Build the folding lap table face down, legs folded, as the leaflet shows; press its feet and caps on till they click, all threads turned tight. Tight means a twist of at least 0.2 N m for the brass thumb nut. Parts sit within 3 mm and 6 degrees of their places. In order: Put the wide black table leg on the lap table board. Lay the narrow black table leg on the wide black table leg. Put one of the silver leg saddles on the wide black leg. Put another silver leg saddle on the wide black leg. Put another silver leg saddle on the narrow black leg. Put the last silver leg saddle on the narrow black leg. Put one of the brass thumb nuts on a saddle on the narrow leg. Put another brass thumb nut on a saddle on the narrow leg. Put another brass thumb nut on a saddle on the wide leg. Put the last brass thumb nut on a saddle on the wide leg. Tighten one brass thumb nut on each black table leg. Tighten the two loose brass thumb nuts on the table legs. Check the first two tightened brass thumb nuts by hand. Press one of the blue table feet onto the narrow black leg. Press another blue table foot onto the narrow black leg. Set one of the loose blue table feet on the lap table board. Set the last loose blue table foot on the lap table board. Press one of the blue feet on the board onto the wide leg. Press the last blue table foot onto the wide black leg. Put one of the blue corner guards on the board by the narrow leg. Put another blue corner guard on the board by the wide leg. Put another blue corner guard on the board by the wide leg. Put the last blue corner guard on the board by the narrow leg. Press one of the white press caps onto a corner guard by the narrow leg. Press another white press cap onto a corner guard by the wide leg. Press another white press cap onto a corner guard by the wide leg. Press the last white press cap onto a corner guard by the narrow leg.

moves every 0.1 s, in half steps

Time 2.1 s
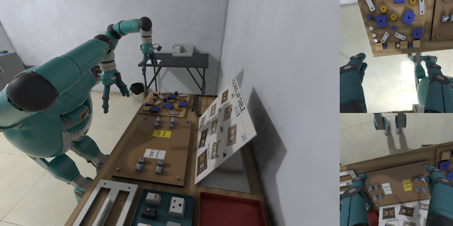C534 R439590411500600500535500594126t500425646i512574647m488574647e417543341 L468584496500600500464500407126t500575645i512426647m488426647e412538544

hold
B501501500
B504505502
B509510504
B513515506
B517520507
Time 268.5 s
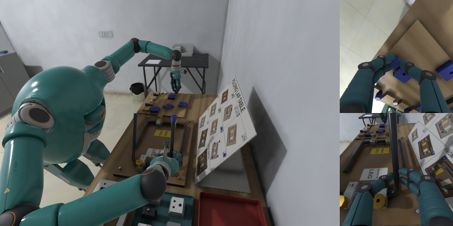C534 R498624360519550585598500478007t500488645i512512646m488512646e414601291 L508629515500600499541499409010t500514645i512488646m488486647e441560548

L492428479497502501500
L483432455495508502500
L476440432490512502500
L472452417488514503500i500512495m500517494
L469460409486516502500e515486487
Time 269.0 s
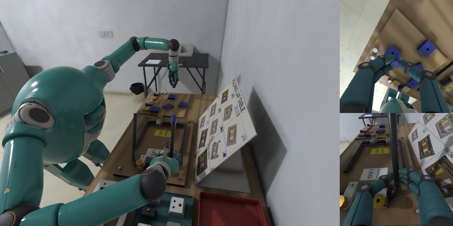C534 R498624360519550585598500478007t500488645i512512646m488512646e414600291 L503612502499600493535494406009t500514645i512488646m488486647e441558547

L465464407486516502500
L466462405486516502500t500484493i500511495m500516493
L466466405486516502500t500483493i500512495
L466464405485516500500t500484493i500511495
L468462406485514500500t500483492i500512495
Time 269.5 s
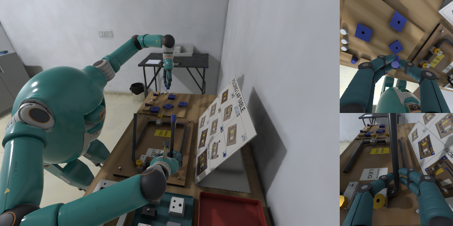C534 R498624360519550585598500478007t500488645i512512646m488512646e414601291 L493602476496598481520483404009t500514645i512489646m488487647e447554543

L468462406485514500500t500484493i500511496e527482475
L466464405485516500500e529480471
L466464405485516500500e530480468
L466464405485514500500
L466464405486514498500
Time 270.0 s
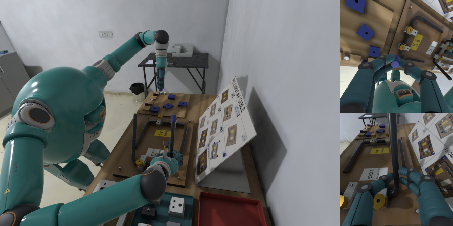C534 R498624360519550585598500478007t500488645i512512646m488512646e414601291 L484592450493595470507470405009t500514645i512489646m488487647e455549534

L466464405484514497500
L466464405484516497500
L466462405484516497500t500483492i500512495m500516493e531478451
L466462405484514497500t500484493i500511495e530478448
L466464405484512497500e528478444
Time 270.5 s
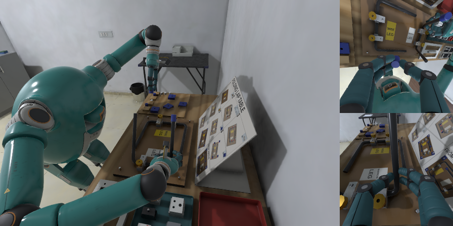C534 R498624360519550585598500478007t500488645i512512646m488512646e414601291 L475582425490590458493457410009t500514645i512489646m488487647e464544521

L465466407484514497500t500483492i500512495e527480442
L466466410485514495500e523480440
L470472416486512496500t500484493i500510496e519482443
L478490437490508498500
L487506461495504498500
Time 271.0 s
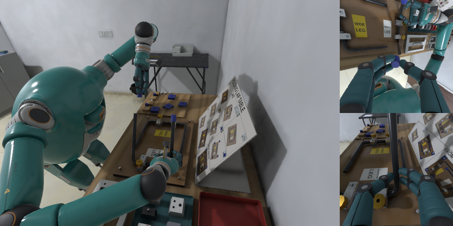C534 R498624360519550585598500478007t500488645i512512646m488512646e414601291 L467575402488585449482448417009t500514645i512489646m488487647e470539506

L495510482496500498500
hold
hold
hold
L493512490
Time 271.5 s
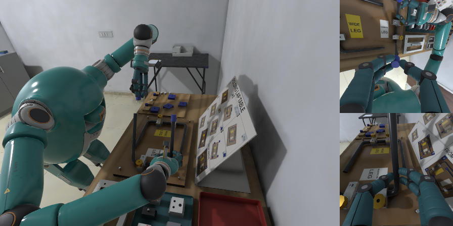C534 R498624360519550585598500478007t500488645i512512646m488512646e414601291 L466577400488584448482446418009t500514645i512489646m488487647e471539504

L487528481503500499500
L485538475
L486538474503500497500
Rm500482492 L490534478
L492526483
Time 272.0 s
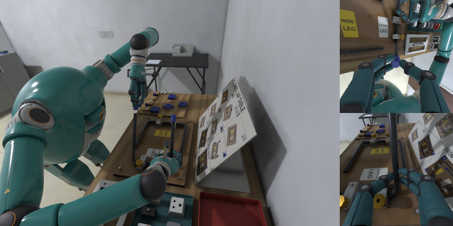C534 R498624360519550585598500478007t500488645i512512646m488512646e414601291 L463585394489586450481449416009t500514645i512489646m488487647e473540498

L496520489
L499512493
L500506496
hold
hold
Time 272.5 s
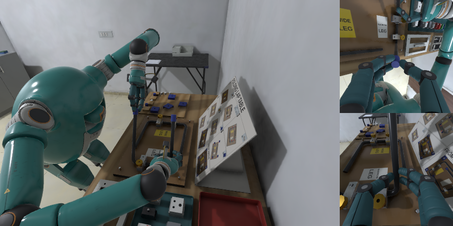C534 R498624360519550585598500478007t500488645i512512646m488512646e414601291 L462589392489586450481449416009t500514645i512489646m488487647e474541496

hold
L497506497
L497514492
L498516490
L498516490
L497514492
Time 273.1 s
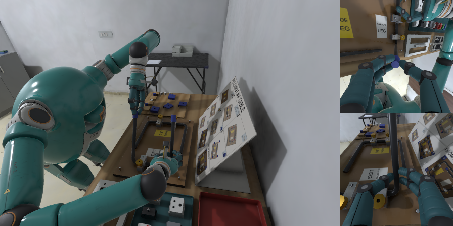C534 R497624360519550585598500478007t500488645i512512646m488512646e414601291 L462592390489586450481448416009t500514645i512489646m488487647e475542494

L497514492
L498518490t500482492i500512495m500517493
L498520490t500480490i500514494m500519492
Lt500477489i500515493m500520491
L499518493t500477488i500515493m500519492
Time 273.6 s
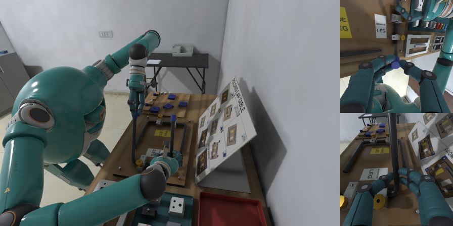C534 R497624360519550584598500478007t500488645i512512646m488512646e414601291 L462593389490585449481448417008t500514645i512490645m488487646e476542493

hold
hold
L498518490
L498520490
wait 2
L499514493
L499508497e499496497
L500502500e497494501
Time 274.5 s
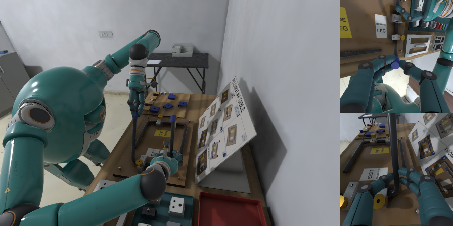C534 R497624360519550584598500478007t500488645i512512646m488512646e414601291 L462593390489586449481448417008t500513645i512490645m488487646e476542493

L500496504
L501492507
L501488507t500480491i500514494m500518493
L500488504t500479490i500516493m500519492
L498490504t500478489m500520492
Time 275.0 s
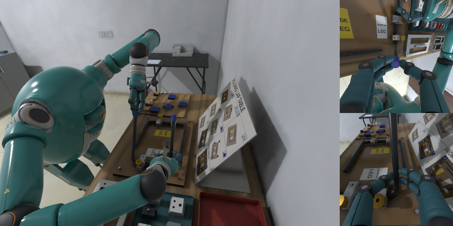C534 R497624360519550585598500478007t500487645i512511646m488512646e414601291 L462592390489586450481449416009t500514645i512489646m488487647e475541494

hold
Li500516492
Lt500482492i500513494m500515494
L499496502t500494497i500504498m500505498
L499498502t500501500i500499500m500499500
L499498502t500502500i500498500m500498500
Lt500503500i500497500m500497500
Lt500503500i500496500m500496500
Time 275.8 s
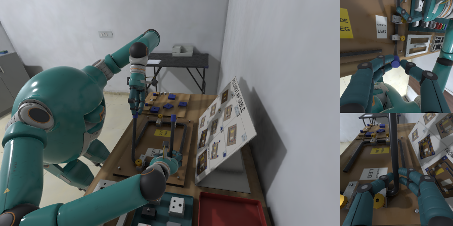C534 R497624360519550585598500478007t500487645i512511646m488512646e414600291 L462591390489586450481449416015t500517646i512487646m488484647e475541495

Ri500484492m500482491 Lt500507500i500490500m500492500
Lt500505500i500492500m500494500
hold
L501498503t500503500i500496500m500497499
L502484519502498501500t500503500i500496500m500497499
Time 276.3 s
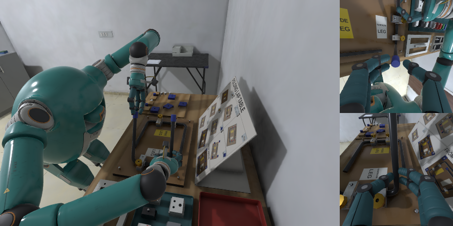C534 R497624360519550585598500478007t500487645i512511646m488512646e414601291 L462591391489586450481448416029t500523646i512478646m488477647e475541495

L505474537505492504500t500503500i500497500
R500498500 L506484564509482509500
R500498500497500501500 L505502586512474512500
R501500503493500501500 L503516598515468516500e467502577
R501500507486500502500 L504524601517464516500e461502577
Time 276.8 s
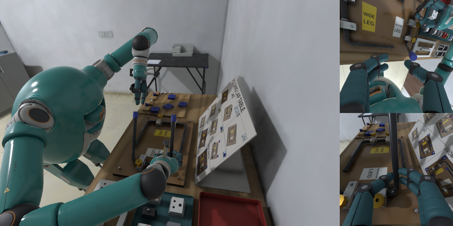C534 R497624360519552583598500478007t500487645i512511646m488512646e415600291 L464589409491589455501455411034t500526646i512475647m488475646e469541510

R501502512478500505500 L504526601518462515500e460508574
R502504514470500508500 L504528601518462515500e458514573
R502506514465500508500 L504528601518462515500e455516570
R502506514464500508500 L504528601517462512500
R502506514466500507500 L503526600517462510500
